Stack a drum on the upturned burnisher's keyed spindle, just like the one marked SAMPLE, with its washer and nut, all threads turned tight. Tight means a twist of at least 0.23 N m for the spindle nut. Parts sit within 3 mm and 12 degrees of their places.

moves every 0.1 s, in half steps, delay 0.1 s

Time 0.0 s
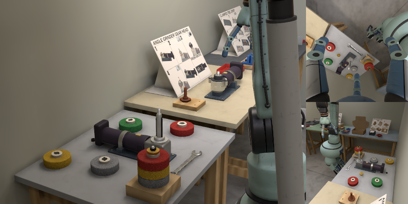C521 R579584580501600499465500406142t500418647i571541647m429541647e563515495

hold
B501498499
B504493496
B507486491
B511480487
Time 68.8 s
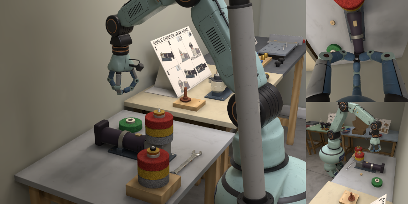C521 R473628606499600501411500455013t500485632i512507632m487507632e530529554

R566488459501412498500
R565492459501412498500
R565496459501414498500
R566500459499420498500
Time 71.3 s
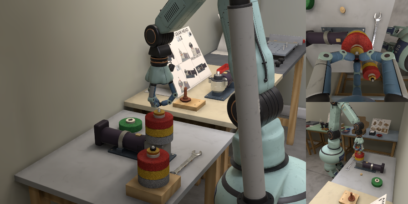C521 R505633587500600500551500414013t500485632i512507632m487508632e551517536

R500510500
R500510500
R500510500
R500510500
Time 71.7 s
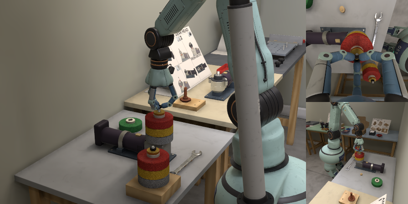C521 R505635587500600500552500414013t500485632i512507632m487508632e550517537

R500510500
R500510500
R500510500
R500500500
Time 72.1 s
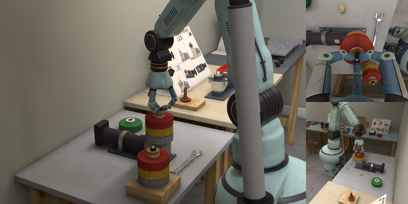C521 R505637587500600500552500414013t500485631i512507632m487507632e549518538

hold
hold
Rt500502499m503497498
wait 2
R500500500500504500500
R500500500500522500500t500504498i495497497m506496496
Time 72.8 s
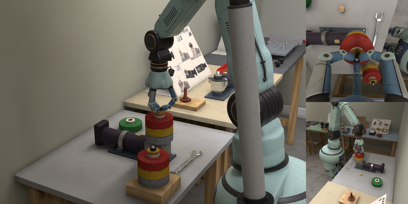C521 R505637587500600500552500414013t500485632i512507632m487507632e549518538

R500500500500546500500t500506497i493496496m508495495
R500500500500578500500
R500500500498602499500
R500500500498614499500t500505497
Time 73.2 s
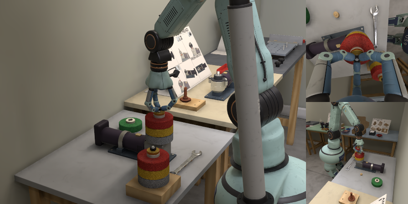C521 R505637587500600500520500402012t500486632i512507632m487507632e549518538

R500500500498616499500t500504497m506496495
R500500500500616500500i494497497m506496496
R500500500500616500500t500504498
R500500500500614500500
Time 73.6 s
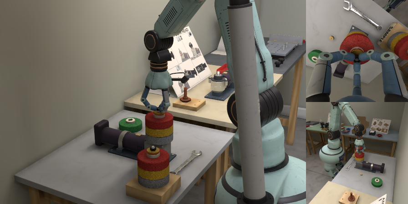C521 R504637587500600500438500421012t500486631i512507632m487507632e549518538

R500500500498616501500i494497496
R500500500498618501500
R502502501498618499500
R502500501500616500500t500503498i495497497m505496497
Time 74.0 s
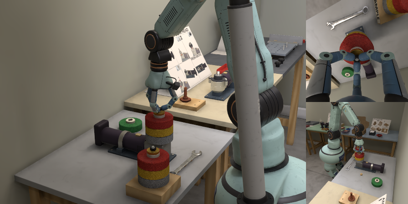C521 R504637587500600500400500497013t500486632i512507632m488507632e549518538

R500500500500616500500
R500500500498614499500
R502500501498616499500
R502502501500616500500
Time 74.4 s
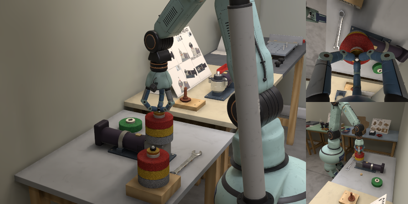C521 R504637587500600500433500574013t500486632i513506632m488507632e549518538

R500500500500616500500
R501500498499616502500
R500502500499616502500
R500500500498616499500
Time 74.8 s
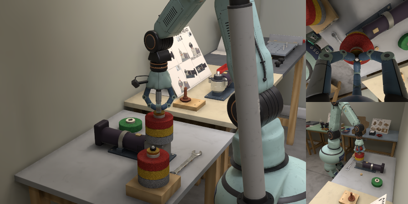C521 R504637587500600500514500599013t500485632i513506632m488507632e549518538

R500500500498616499500
R500502500500614500500t500504498i494498496m504496496
R501500498500616500500
R500500500500616500500
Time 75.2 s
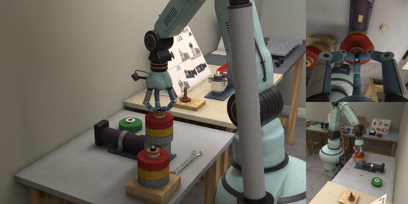C521 R504638587500600500585500553013t500485632i513506632m488507632e549518538

R500500500498616499500i493498496m505496496
R500500500498616499500t500505497i493497496m506495496
R500500500500608500500
R500500500500568500500m507495495
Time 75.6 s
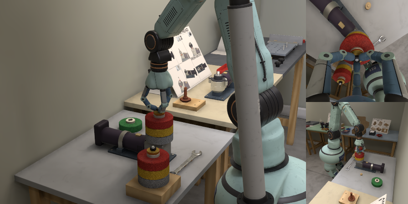C521 R505638587500600499595500469013t500485632i512507631m487507632e549518538

R500500500500524500500
hold
hold
R500500500500496500500t500504498i495498497m505497497
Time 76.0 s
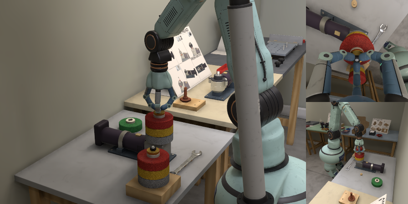C521 R505638587500600500581500442012t500486632i512507631m487507632e549518538

R500500500500486500500t500501499i498499499m502499499
R500500500500450500500t500499500i501500500m499500500
R500500500500410500500t500497500i503501500m497502500
R500502500502394501500t500496500i504502500m497502500
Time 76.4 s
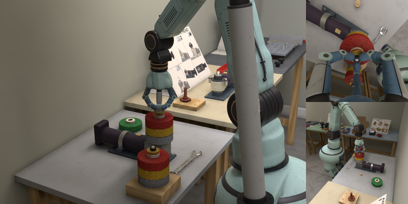C521 R505638587500600500590500457014t500485632i512507632m486507632e549518538

R500502500502390501500
R501500498500388500500
R500500500500390500500t500499500i501501500m499501500
R500500500502388501500i501501500m499501500
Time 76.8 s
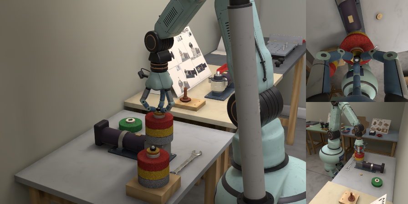C521 R505638587500600500593500536022t500481632i516509632m484509632e549518538

R500500500502390501500t500499501i501501501
R500500500500390500500
R500500500500390500500m500501500
R500500500502388501500
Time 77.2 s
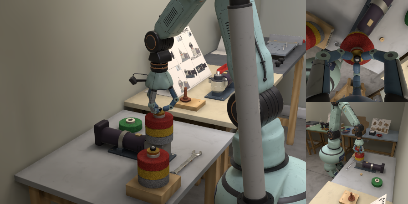C521 R505638587500600500536500593024t500480633i517510632m483509632e549518538

R500500500502388501500
R500500500501390498500
R500500500501390498500
R500500500500388500500
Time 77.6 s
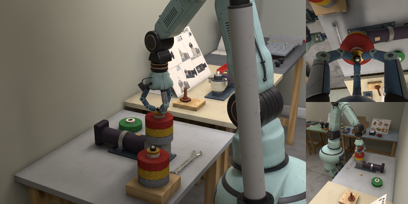C521 R505638587500600500455500589024t500480633i517510633m483510632e549518538

R500500500500390500500
R500500500500388500500
R500502500502390501500
R500502500502390501500
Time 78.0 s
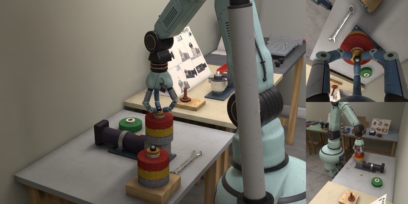C521 R505638587500600500406500535024t500480633i517510633m483510632e549518538

R500500500500390500500
R500500500500390500500
R500500500502390501500
R500500500502388501500
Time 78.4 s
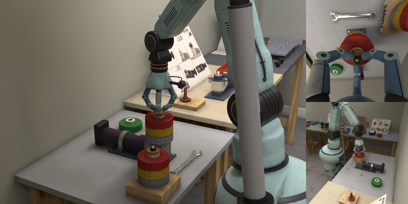C521 R505638587500600500416500446024t500480633i517510633m483510632e549518538

R500500500502388499500
R500500500502390499500
R500500500500396500500
R500500500500434500500
